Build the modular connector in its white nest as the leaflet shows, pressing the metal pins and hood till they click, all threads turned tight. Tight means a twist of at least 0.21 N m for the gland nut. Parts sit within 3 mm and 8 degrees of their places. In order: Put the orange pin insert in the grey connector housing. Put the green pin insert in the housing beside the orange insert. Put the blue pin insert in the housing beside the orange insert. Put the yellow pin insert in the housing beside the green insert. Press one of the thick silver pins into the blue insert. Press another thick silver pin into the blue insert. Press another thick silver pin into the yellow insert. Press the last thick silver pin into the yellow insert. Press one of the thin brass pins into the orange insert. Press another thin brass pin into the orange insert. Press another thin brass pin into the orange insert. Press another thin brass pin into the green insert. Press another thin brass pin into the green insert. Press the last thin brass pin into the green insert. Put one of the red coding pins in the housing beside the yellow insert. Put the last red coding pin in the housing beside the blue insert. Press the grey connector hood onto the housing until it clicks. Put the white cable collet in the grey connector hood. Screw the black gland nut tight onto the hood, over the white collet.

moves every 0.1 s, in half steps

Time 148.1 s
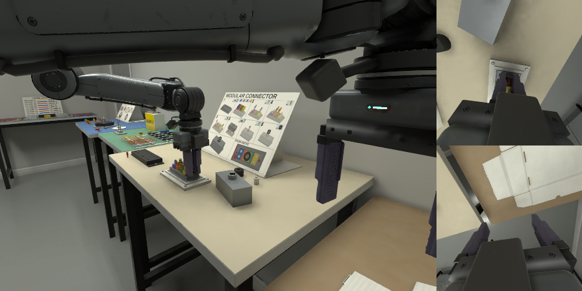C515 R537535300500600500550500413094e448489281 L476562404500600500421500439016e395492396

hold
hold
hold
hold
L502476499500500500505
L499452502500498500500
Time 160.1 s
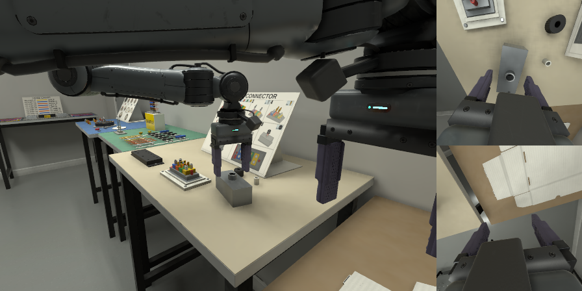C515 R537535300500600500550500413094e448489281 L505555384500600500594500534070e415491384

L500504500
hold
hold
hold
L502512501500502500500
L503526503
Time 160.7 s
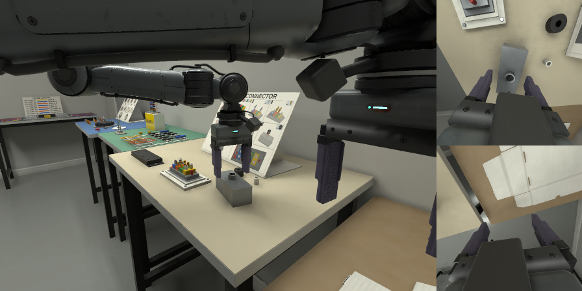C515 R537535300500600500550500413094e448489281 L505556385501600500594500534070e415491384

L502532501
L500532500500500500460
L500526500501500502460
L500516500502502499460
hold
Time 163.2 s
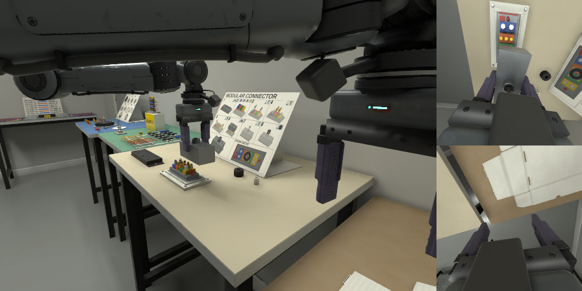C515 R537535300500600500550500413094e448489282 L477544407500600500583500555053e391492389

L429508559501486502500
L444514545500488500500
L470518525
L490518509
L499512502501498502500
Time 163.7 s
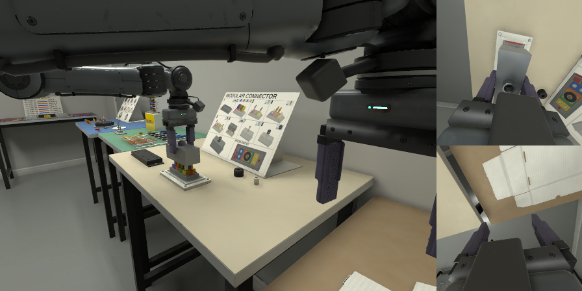C515 R537535300500600500550500413094e448489281 L467548416500600500579500561053e384492384

hold
hold
hold
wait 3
L502506499501502498500
L502514501
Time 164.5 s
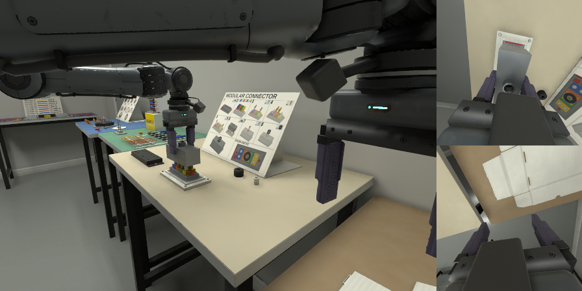C515 R537535300500600500550500413094e448489281 L467549416500600500579500561053e384492384

L501524502
L501530502
L502526499
L501518498
L500514500
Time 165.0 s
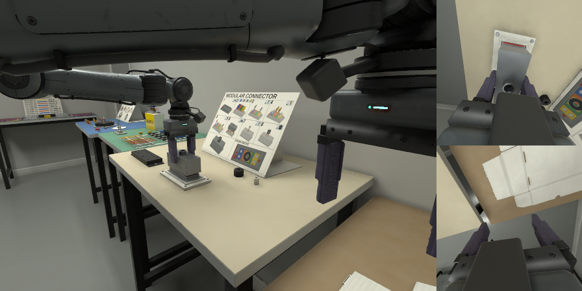C515 R537535300500600500550500413094e448489281 L467556416501600500579499561053e385492381

L501510502
L501504502
hold
hold
L500506500
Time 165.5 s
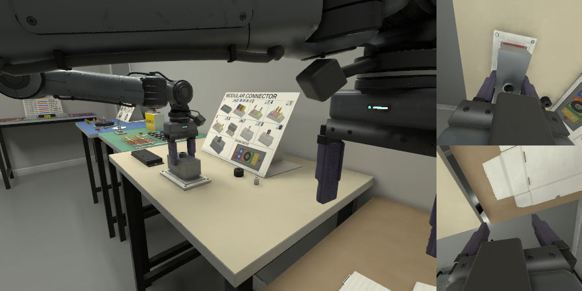C515 R537535300500600500550500413094e448489281 L467557416501600500579499561053e386492380

L500512500
L500512500
L498512501
L498512501
L498516501
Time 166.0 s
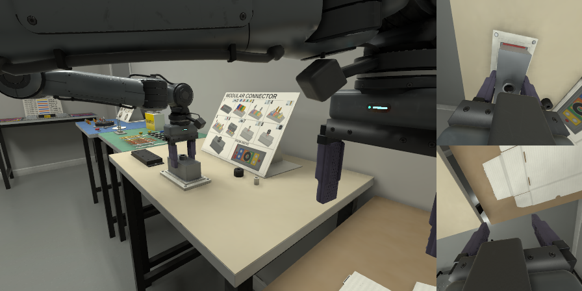C515 R537535300500600500550500413094e448489281 L467559416500600500579500561053e386492380

hold
hold
L498508501500500500513
L501500502
L501498502
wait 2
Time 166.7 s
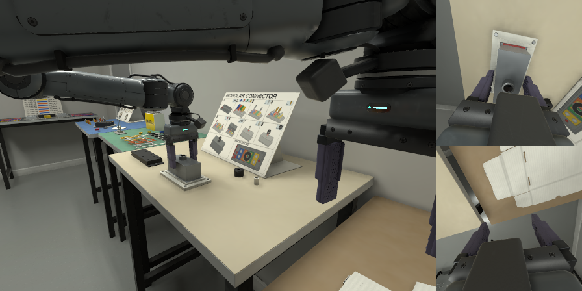C515 R537535300500600500550500413094e448489281 L467559416500600500579500561066e386492380

hold
hold
hold
L499480498
L499462498
L499472502
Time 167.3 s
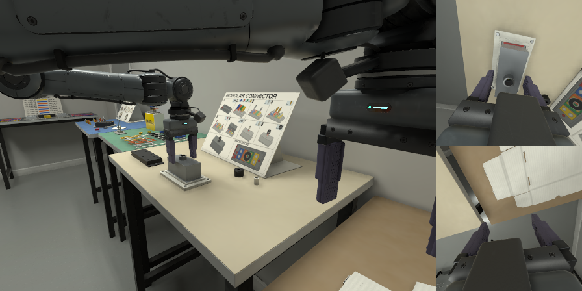C515 R537535300500600500550500413094e448489281 L467554416501600500579499561066e385492381

L501492502
L502500499500500500464e496500493
L515484496500510500500
L533462491500524500500
L558460486500532500500
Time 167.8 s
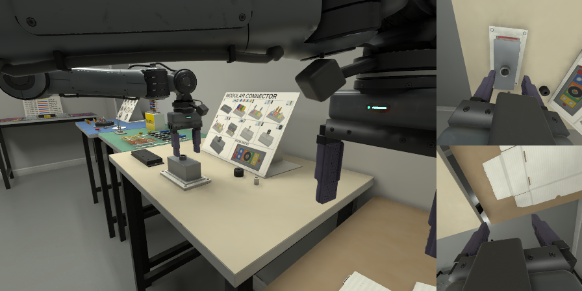C515 R536535300500600500550500413094e448489281 L473549415501600501586499551051e386492383

L572476482500536500500
L580490480500536500500
L581498479500536500500
L581500479500534500500
L579498478500534500500
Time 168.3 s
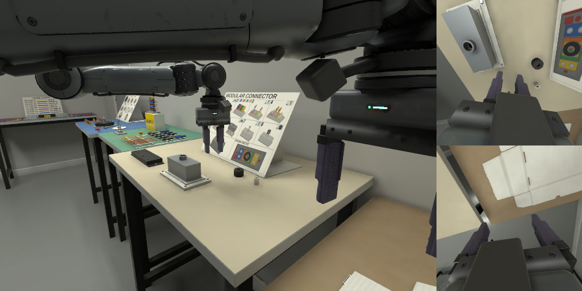C515 R537535300500600500550500413094e448489281 L494547409500600501598500520030e404492388

L580498480500536500500
L581500479498536499500
L580504480498534499500
L578510480500534500500
L570526483502536499500
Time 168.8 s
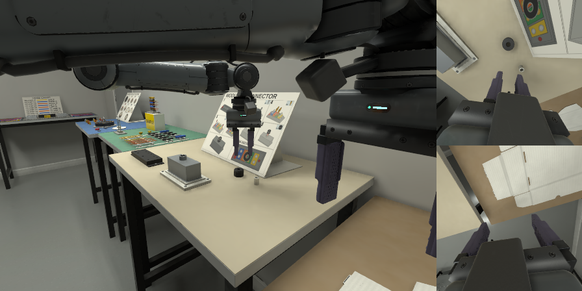C515 R537535300500600500550500413094e448489281 L516549404500600500599500485030e425488390

L560542485499534498500
L540550489499528498500
L521550494500524500500
L506540500500518500500
L502526499499510498500
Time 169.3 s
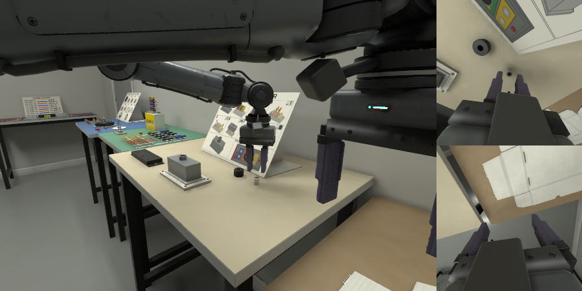C515 R537535300500600500550500413094e448489281 L524561402500600500593500463030e437482393

L500514500
hold
hold
hold
hold
L502508501
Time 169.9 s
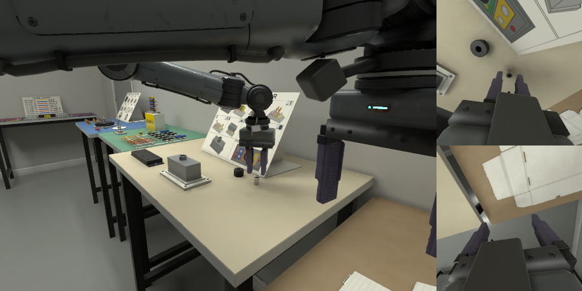C515 R537535300500600500550500413094e448489281 L524562402501600500593499462030e437482393

L503516503501500502500
L502520501
L500518500500500500470
L500514500
L500508500
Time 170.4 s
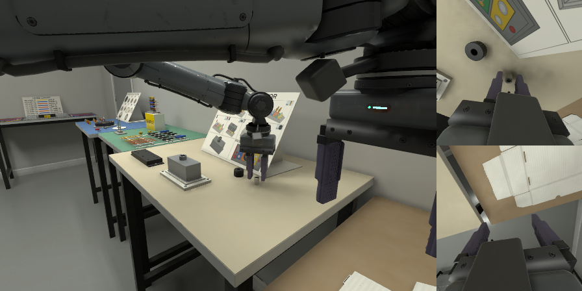C515 R537535300500600500550500413094e448489281 L525567402500600500593500462030e440480393

L500504500
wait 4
L500500500
hold
hold
L500480500500498500500
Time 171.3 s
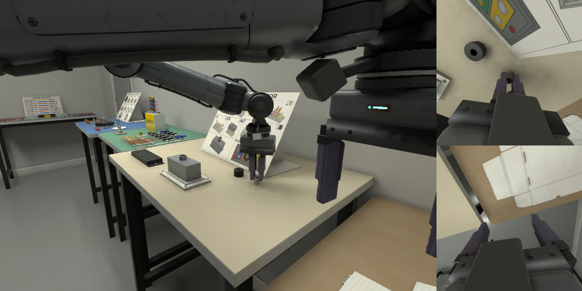C515 R537535300500600500550500413094e448489281 L524566402500600500593500463015e440480393

L498458501500494500500
L492434502500488500500
L482418503500484500500
L463416508500482500500
L444426514501480502500
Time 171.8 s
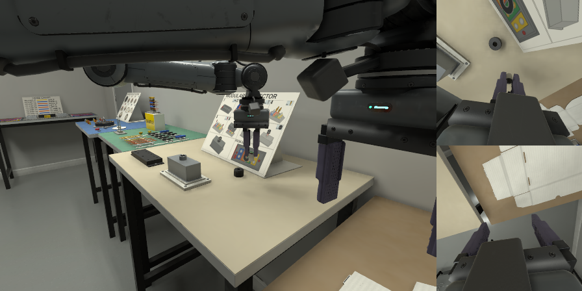C515 R537535300500600500550500413094e448489281 L519546403501600500597499475015e430486391

L424452519501480502500
L411476523500480500500
L401492526498480501500
L401500526499480502500
L403502525501480502500
